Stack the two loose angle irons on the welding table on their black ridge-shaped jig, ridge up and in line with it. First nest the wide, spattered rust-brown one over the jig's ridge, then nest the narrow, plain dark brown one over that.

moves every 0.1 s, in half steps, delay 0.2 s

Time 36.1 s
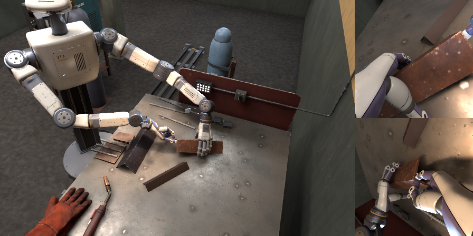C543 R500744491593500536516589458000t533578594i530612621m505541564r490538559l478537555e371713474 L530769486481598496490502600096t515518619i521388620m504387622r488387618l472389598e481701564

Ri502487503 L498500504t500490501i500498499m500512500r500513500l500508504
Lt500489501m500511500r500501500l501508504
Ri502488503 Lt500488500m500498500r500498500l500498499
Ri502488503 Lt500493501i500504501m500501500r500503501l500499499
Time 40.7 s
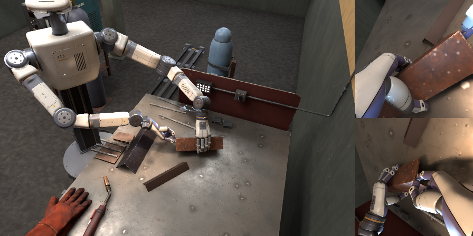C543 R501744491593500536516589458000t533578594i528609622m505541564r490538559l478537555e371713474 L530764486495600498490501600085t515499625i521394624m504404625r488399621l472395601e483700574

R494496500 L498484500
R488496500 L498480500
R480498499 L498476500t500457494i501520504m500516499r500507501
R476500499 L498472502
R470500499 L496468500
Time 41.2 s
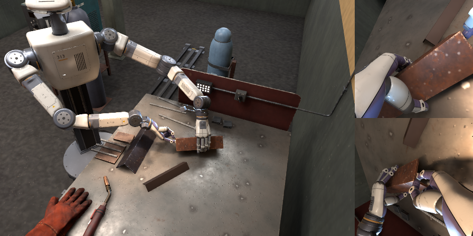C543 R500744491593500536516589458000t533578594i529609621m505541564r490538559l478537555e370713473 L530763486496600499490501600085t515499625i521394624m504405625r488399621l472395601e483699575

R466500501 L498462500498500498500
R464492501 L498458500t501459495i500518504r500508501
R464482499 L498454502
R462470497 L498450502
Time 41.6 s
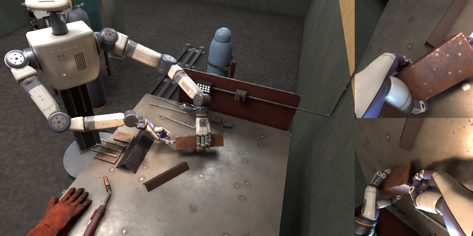C543 R494744491593500536516589457000t533578594i529609621m505541564r490538559l478537555e365716471 L530759486496600498490502600082t515497624i521395624m504405625r488400621l472395601e484698576

R462458499 L498446500
R460442499e468516489 L498448500e510478508
R460432499e470526501 L496454502e508480506
R462432499e474530511 L498464502e506486504
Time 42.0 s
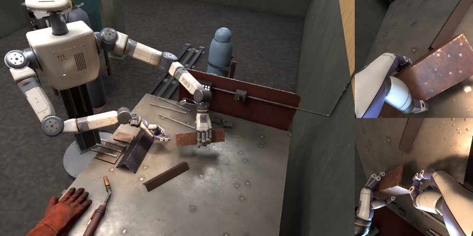C543 R486738490593501536516589457000t533578594i529609621m505541564r490538559l478537555e359718466 L530751486497600498490502600084t515498625i521395624m503405625r487400621l472395601e485695578

R468440501e483528517 L498470500e504492502
R476456499e490522516 Le502494502
R484468500e494512512 L498484502
R490482502e498506506
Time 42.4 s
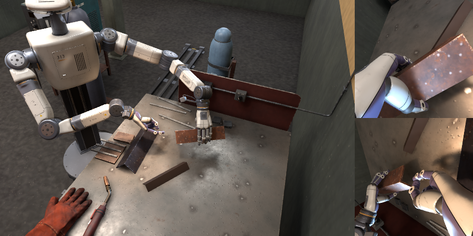C543 R479725489593501536516589457000t533578594i529609621m505541564r490538559l478537555e353723468 L530747486496600498490501600084t515499625i521395624m503405625r487400621l472395601e486693579

hold
hold
hold
Lt500457494i501517504m501515499r500508501
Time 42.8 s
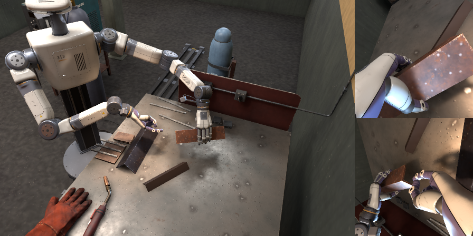C543 R478722489593500536516589457000t533578594i529609621m505541564r490538559l478537555e353725469 L530747486496600498490502600084t515499625i521395624m503405625r487400621l472395601e486693579

hold
R496496502
R494494504 L496486502
hold
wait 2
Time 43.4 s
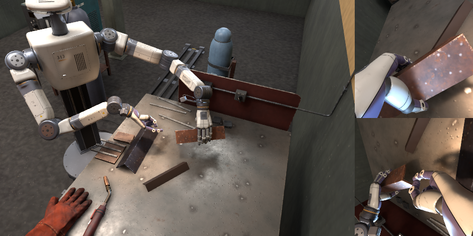C543 R478722489593500536516589458000t533578594i529609621m505541564r490538559l478537555e353725469 L530747486496600498490502600084t515498625i521394624m504405625r487400621l472395601e486693579

R486496492500502500500 L488484500500496500500
R475494481500506500500 L476484499500492500500
R457492467500510498500 L460482499498486498500
R443488454500516498500e454512485 L448480500498480498500
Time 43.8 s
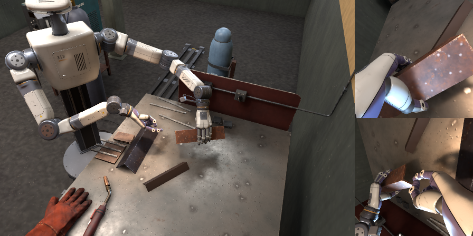C543 R477722489593500536516589458000t533578594i529609621m505541564r490538559l478537555e352725469 L530747486496600498489501599084t515498625i521394624m504405625r487400621l472395601e486693579

R430488442500520500500e443512480 L430480500498474500500
R422484434500522498500e438522496 L418478497498468502500
R416486429500524498500e436530510 L408478497498464502500
R414486427500524500500e438526512 L406476495496462500500
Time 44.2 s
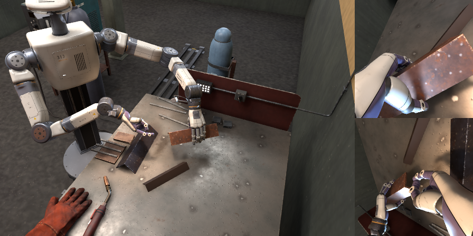C543 R469720481596500528512589456000t533578594i529609621m505541564r490538559l478537555e343728466 L522746486497600498478501598084t515498625i521394624m504405625r487400621l472395601e487692587

R416484427500524500500e447530524 L404478497498462502500
R418484427500524498500e455538543 L404480497498462502500
R420486427498526498500e462538549 L406480495498462502500
R420486427498526500500e467530543 L406482497498462502500t499458494i500516504
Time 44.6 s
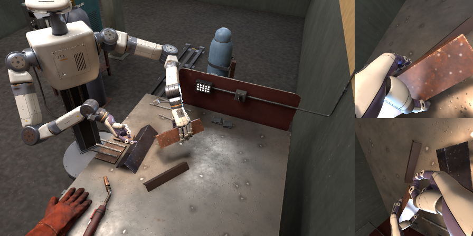C543 R450717463600500509504589455000t533578594i529609621m505541564r490538559l478537555e330734469 L501745485497600496451502587084t515498625i521394624m504405625r487400621l472395601e486692592

R418488427500524500500e475526543 L406484497500462502500
R416488427500524500500e473520533 L404486497500462500500
R418486427500526498500e481516533 L406486495500464500500
R420486427500526498500e481510521 L406488497500464502500
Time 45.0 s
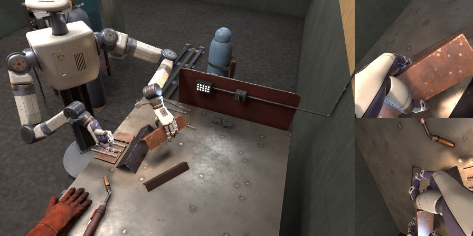C543 R433715446600500491496589455000t533578594i529609621m505541564r490538559l478537555e322740477 L481743484497600493429502570084t515498625i521394624m504405625r487400621l472395601e484698586

R420488427500524500500e478506509 L410492497500464502500
R422486430500524500500e490506514 L416496497500466500500
R430488436500522500500e496506514 L428504498502472500500
R440490446500520500500e492502504 L444514500502480500500
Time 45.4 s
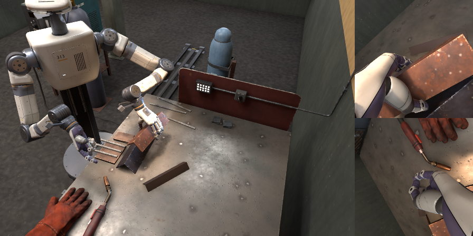C543 R419713432597500476489589456000t533578594i529609621m505541564r490538559l478537555e317743481 L465743483497600492414502551084t515498625i521394624m504405625r487400621l472395601e480707573

R455492461500514500500e488500496 L462526501502486500500
R471492475500510500500e492498496 L476534501502492500500
R484496490e496500498 L488540502
Re498500500 L496540502
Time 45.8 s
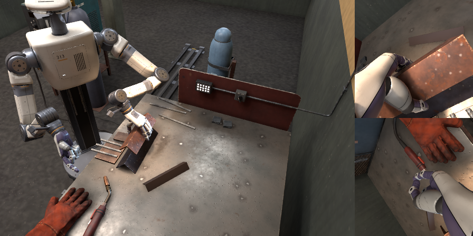C543 R404711417592500461482589458000t533578594i529609621m505541564r490538559l478537555e315743482 L451748482499600491406502533084t515498625i521394624m504405625r487400621l472395601e473714564

L498534502
L498528502t502458494i499524505m501514499r501507501
L498520502
L498514502
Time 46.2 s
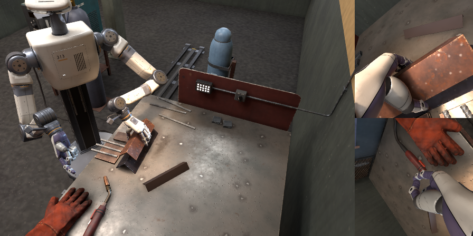C543 R402710415591501459481589459000t533578594i529609621m505541564r490538559l478537555e315743482 L449757482498600492405501532084t515498625i521394624m504405625r487400621l472395601e470718565

L500506502
L498504502
L498500502
L498500502
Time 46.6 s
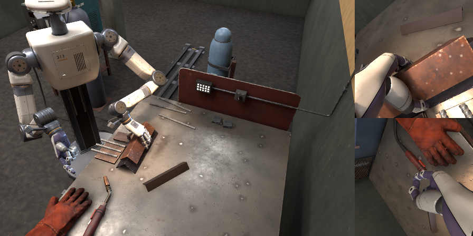C543 R402710416591501459481589459000t533578594i529609621m505541564r490538559l478537555e315743482 L449764482498600492405501532084t516498625i521394624m504405625r488400621l472395601e469720566

hold
L498494502
hold
hold
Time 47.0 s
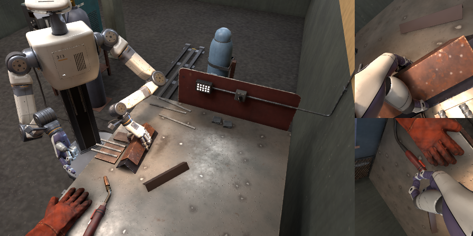C543 R402710416591500459481589459000t533578594i529609621m505541564r490538559l478537555e315743482 L449766482499600492405502532084t516498625i521394624m504405625r488400621l472395601e469720566

L496492502500498500500
hold
hold
L498492502
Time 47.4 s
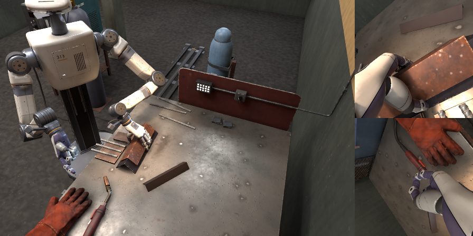C543 R402710416591500459481589459000t533578594i529609621m505541564r490538559l478537555e315743482 L449766482500600492405502531084t516498625i521394624m504404625r488400621l472395601e468721566

hold
R500498500
hold
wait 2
L498502500t500478500i500512503m500508500r500503501
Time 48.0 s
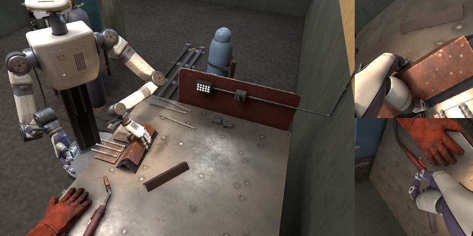C543 R402710415591500459481589459000t533578594i529609621m505541564r490538559l478537555e315743482 L449766482500600492405502531084t516498625i521394624m504405625r488400621l472395601e468721566

L498504500t501500500i500501500m500501500r500500501
L496502502500500502500t500502500i500498499m500498500r500498500l500498499
Lt500504500i500496498m500497501r500497500l500496497
L498502502t500511499i500488493m500492500r500492498l500490492
Lt500524493i500482488m500482494r500481491l499487488
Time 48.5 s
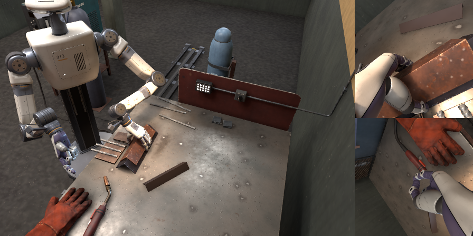C543 R402710416591500459481589459000t533578594i529609621m505541564r490538559l478537555e315743482 L449767482500600491405503532088t515501624i521394624m504402625r487399621l472394601e468721566

L498504504t500518493i500488491m501485493r500485493l499489490
Lt500510495i500497498m501490495r500494497l499495496
L500500502i500505504m500499500r500503502l499500500
L502490500i500508506m500503501l500503503
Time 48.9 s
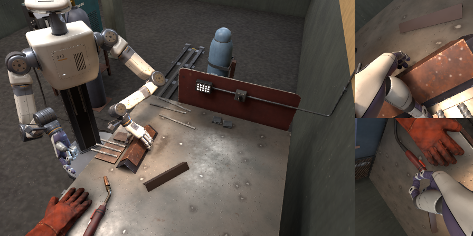C543 R402710416591500459481589459000t533578594i529609621m505541564r490538559l478537555e315743482 L449767482499600491405502532096t516517621i521380615m504388623r487385617l472385594e468721566

R500500500 L502478498t499498499m500503501l500505504e510488494
L504466498t500498500
L508450494
L516436489
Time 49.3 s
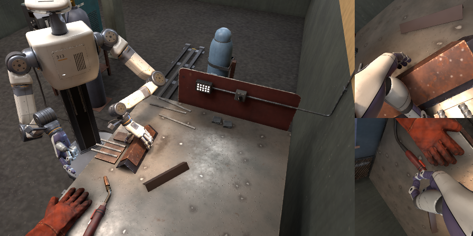C543 R402710416591500459481589459000t533578594i529609621m505541564r490538559l478537555e315743482 L449765482499600491405502531096t515522618i521385619m504385620r487385617l472386595e469720566

L522422485
L527418483t501501500
L527422481e519466477
L523434483t499500500e517466477
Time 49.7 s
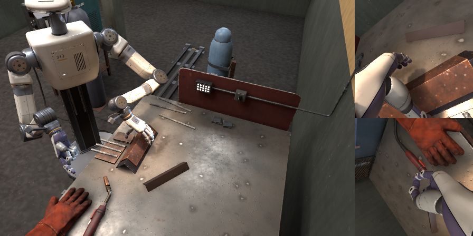C543 R402710416591500459481589459000t533578594i529609621m505541564r490538559l478537555e315743482 L452755481499600491405502531096t516520618i521386619m504385620r487385617l472388597e472716563

L516450489t499500500
L510468492
L504484496
hold
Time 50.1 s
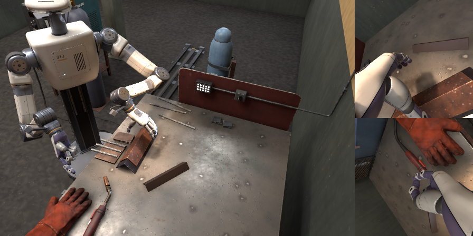C543 R402710416591500459481589459000t533578594i529609621m505541564r490538559l478537555e315743482 L457739477499600492405502531096t516520618i521386619m504385620r487385617l472388597e475710559

hold
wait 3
L502504498
hold
L502504500
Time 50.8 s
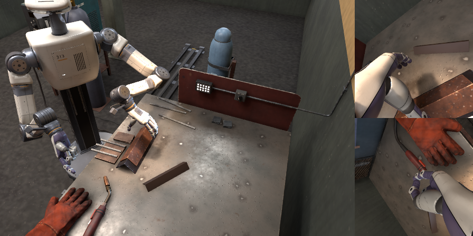C543 R402710416591500459481589459000t533578594i529609621m505541564r490538559l478537555e315743482 L457736476499600492405502531096t515520618i521386619m504385620r487385617l472388597e475709558

hold
hold
hold
R508502500502498500500 L506500492500504500500t500488506i500512506m500511505r500512505l500511508
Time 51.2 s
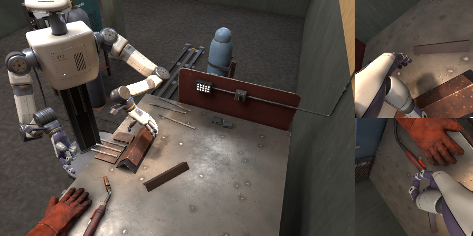C543 R402710416591500459481589459000t533578594i529609621m505541564r490538559l478537555e315743482 L458737476499600492405502531096t515520618i521386619m504385620r487385617l472388597e475709558

R520506501504496498500 L512502484500508500500m500512505
R534512503508492498500 L525506473498512502500t500488505i500512505m500511504r500511504
R546518503512490500500 L533510461496518502500t500489502i500510502m500510501r500510501l501508504
R562522504516486500500 L544512449496526502500i500513500m500513500r500512500l501509504
R576528502518482501500e545486479 L552514438496530502500r500511500
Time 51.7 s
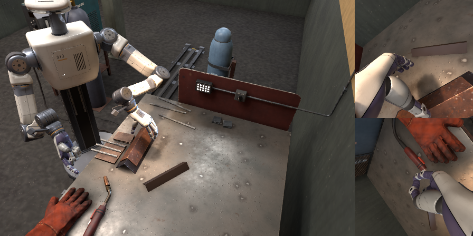C543 R406712416593501462483590461000t533578594i529609621m505541564r490538559l478537555e318743482 L460738473498600491407501536096t515510624i521397625m504396625r487396622l472398604e476708559

R590534503522480501500e551482476 L562516426496536504500t500497499i500503499m500505500r500505500l500502501
R596536503524478501500e559478476 L569518420494538504500t500497500i500501500m500502500r500502500l500502501
R602538505524478499500e565474478 L569520420494538504500t500496500r500501500
R600538505524478501500 L564524424494536504500i500503500m500502500
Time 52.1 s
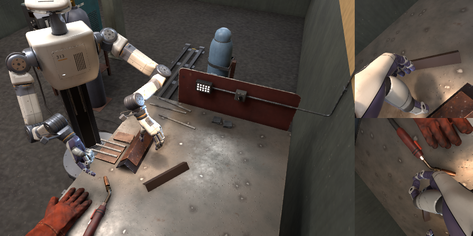C543 R422717417596505474487595471000t533578594i529609621m505541564r490538559l478537555e327740478 L471741461494599490417500555078t515501625i521410625m504409625r487408622l473406607e477706558

R594540505524478501500 L554532436494532502500t500491501i500506501m500503500
R590544505522478501500 L544542447494526502500t500497500i500501500m500501500
R576550504520482501500 L533546459494518500500t500500499i500498500m500499500
R562552504516486500500 L523546471496512500500t500503499e487502476
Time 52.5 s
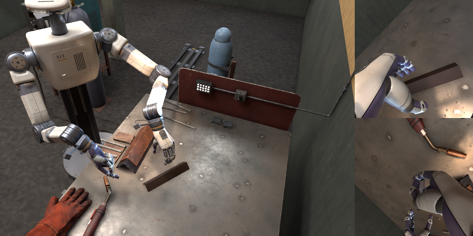C543 R440724419599508489490598485000t533578594i529609621m505541564r490538559l478537555e341734474 L483745447489599490432500573073t515498625i521411625m504410625r488409622l473408608e476703552

R546554503512490500500e519478481 L512544484498508500500
R532552501508492500500e505484480 L504538492
R514550498e500494490 L500532498
R506542500 L498522500
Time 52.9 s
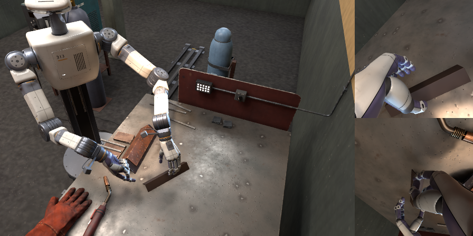C543 R457736421600509503492600498000t533578594i529609621m505541564r490538559l478537555e350728471 L490755439487598489442501581072t515496624i521410625m504410625r488409622l473408608e474704547

R500532500 L500510500
R500522500
hold
R500504500
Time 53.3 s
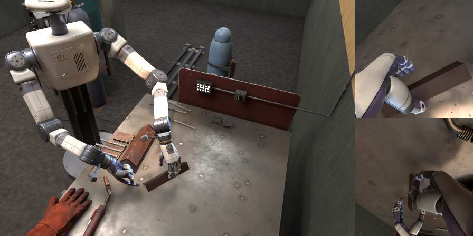C543 R459745421599509505491600499000t533578594i529609621m505541564r490538559l478537555e350727470 L489760438487598489442501582072t515496624i521410625m504409625r488409622l473408608e472705546

hold
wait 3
R502502498
hold
hold
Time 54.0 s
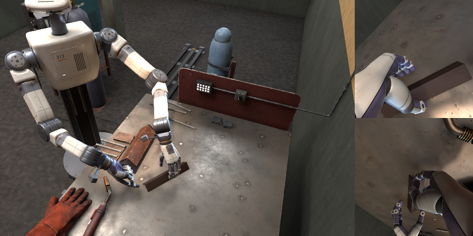C543 R459747421599509505491600499000t533578594i529609621m505541564r490538559l478537555e350728470 L490760438487598489442502582072t515496624i521410625m504409625r488409622l473408608e472705546

hold
R502506502 L500502500
R504514502 L500504502
R508524506 L502508502
R510532508e500498498 L502510502
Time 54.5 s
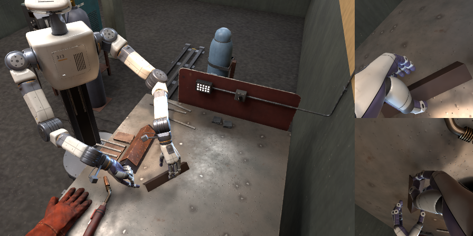C543 R459747421599509505491600499000t533578594i529609621m505541564r490538559l478537555e350727470 L490760438487598489442502581072t515496624i521410625m504409625r488409622l473408608e472705546

R514532510e496496492 L502512500
R514526508e502494494 L502514500
R516518510e506496498 L502514502
R516510512e506494498 L502512502
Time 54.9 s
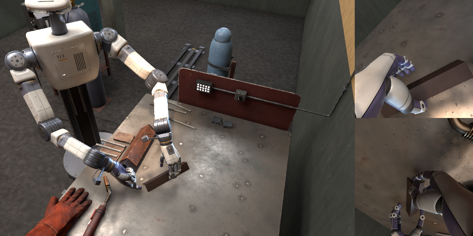C543 R462753422599509505491600499000t533578594i529609621m505541564r490538559l478537555e350727470 L490762439487598489442502581072t515496624i521410625m504409625r488409622l473408608e472706546

R518504513e506494496 L500512502
R516500510e506494496 L498512500
R516500510e508494498 L498512500
R514500510 L500510500
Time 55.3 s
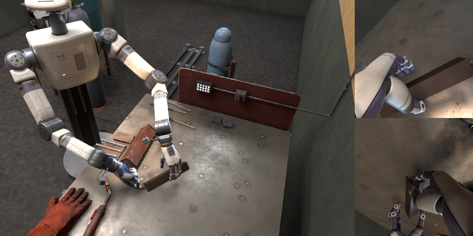C543 R465756425599509505491600499000t533578594i529609621m505541564r490538559l478537555e352726470 L490765439487598489442502581072t515496624i521410625m504409625r488409622l473408608e471707546

R512500508 L500510500
R508498506i499500501e500496494 L500510500
R504496504i499499501e496494488 L500508500
R502492502e494494488 L500506500
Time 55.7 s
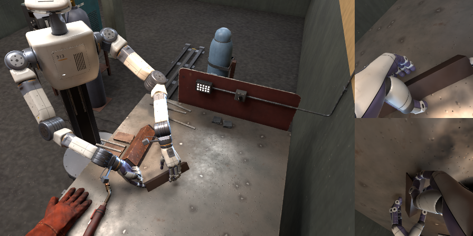C543 R468756426599509505491600499000t533578594i530610621m505541564r490538559l478537555e353725470 L490767439487598489442501582072t515496624i521410625m504409625r488409622l473408608e470708546

R502484500500500498500i499498501 L500504500
R502480502500500496500 L500504500
R500478502500500494500
R500478502500498494500i499497501
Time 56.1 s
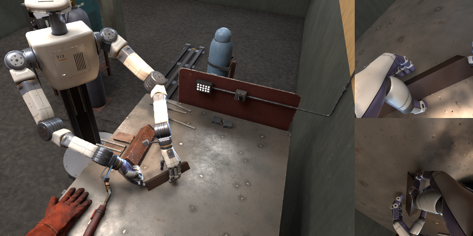C543 R468754427600509505491600499000t533578594i529612621m505541564r490538559l478537555e352724468 L490769439487598489442501582072t515496624i521410625m504409625r488409622l473408608e470708545

R498478502500500494500
R498478502500500494500i499496501
R498480502500500494500i500494502
R500482502500500494500i500493502
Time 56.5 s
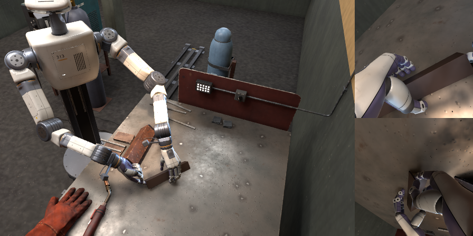C543 R468751427600505506495600499000t533578594i529613620m505541564r490538559l478537555e351725468 L490769439487598489442502582072t515496624i521410625m504409625r488409622l473408608e470708545

R500486502500500494500
R500490500i500493503
hold
R500496500i500494502
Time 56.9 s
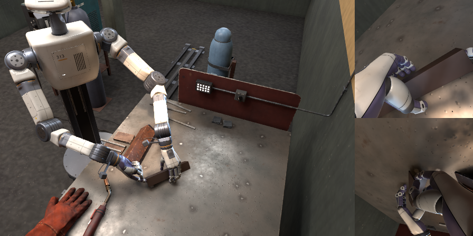C543 R468747428600501505499600500000t533578594i528611620m505541564r490538559l478537555e350726468 L490769439487598489442502582072t515496624i521410625m504409625r488409622l473408608e470708545

Ri500494502
hold
Lt500493500i500506500m500506500r500506500l500505501
Lt500487500i500512500m500512500r500512500l500512501
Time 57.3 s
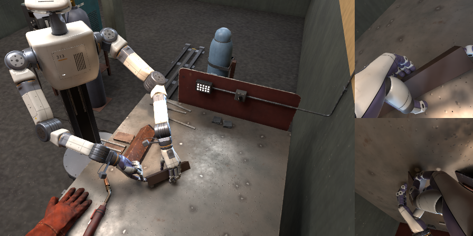C543 R468746428600500505500600500000t533578594i529609622m505541564r490538559l478537555e350726468 L490769439487598489442501582072t515496624i521410625m504409625r488409622l473408608e470708545

Ri500496501 Lt500487500i500512500m500512500r500512500l500513501
Lt500489500i500511500m500512500r500512500l499510500
Lt500497500i500501500m499500500r500505500l499503500
Lt500494500i500501500m500498500l500499500
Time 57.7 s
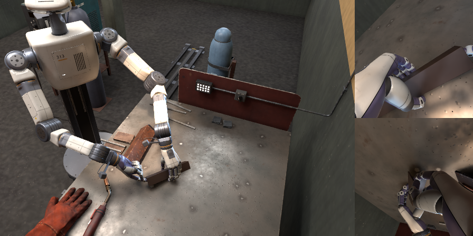C543 R468746428600500505500600500000t533578594i529609622m505541564r490538559l478537555e350726468 L490769439487598489442501581049t515485624i521421625m504421625r488421622l473420609e470708545

Ri499497501 Lt501488498i500503499m500498499r500501500l500501500
Ll501500500
Lt501485497i500507499m500505499r500502499
Lt500487498m500505500r500503499l500501500
Ri499498501
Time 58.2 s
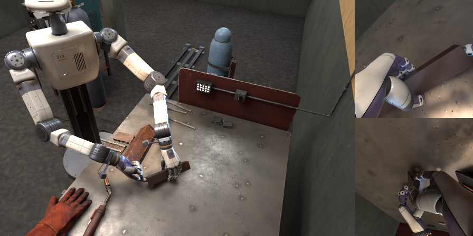C543 R468746428600500505500600500000t533578594i529609622m505541564r490538559l478537555e350726468 L490769439487598489442502582044t516482624i521424625m504422624r487423622l473420609e470708545

hold
hold
Ri499498501
Ri499499501
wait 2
Ri499498500
hold
R496500498 L500496500
R492500496i499499500 L500494500t501488498
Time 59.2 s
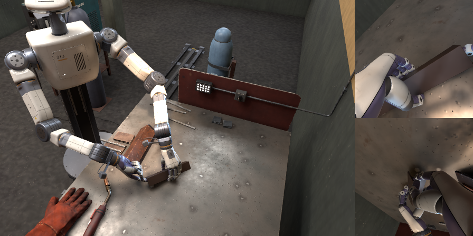C543 R468746428600500505500600500000t533578594i529610622m505541564r490538559l478537555e350726468 L490769439487598489442502582041t515481624i521425625m504426624r487424621l473420609e470708545

R486500492 L500490500
R482500489i499500500 L500486500l500502500
R478500487i500501500 L500480500500500498500
R476500485i501502500 L500474500502500496500
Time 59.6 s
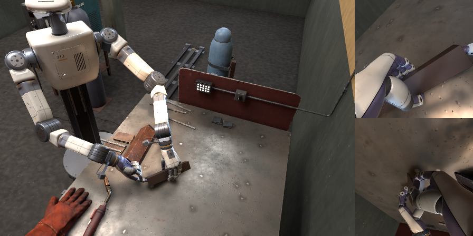C543 R467746427600500505500600500000t533578594i528608622m505541564r490538559l478537555e349726468 L490769439487598489442501582041t515481624i521424625m504426625r487424621l472420609e470708545

R475492483 L500468500504500492500
R473482483 L498464498506500490500
R473468483 L496454498508500488500
R471456481 L496450500508502488500
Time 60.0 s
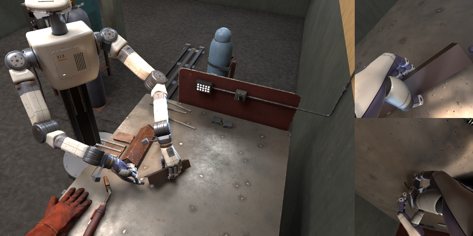C543 R463746424600500505500600500000t533578594i528610622m505541564r490538559l478537555e345727467 L491766439488599490442502581041t516481624i521424625m504426625r487424621l472421609e471707546

R471444479e477490475 L498442500506502490500
R469436479e477486471 L498440500504500494500
R473438483 L500440498
R476444485 L500448500
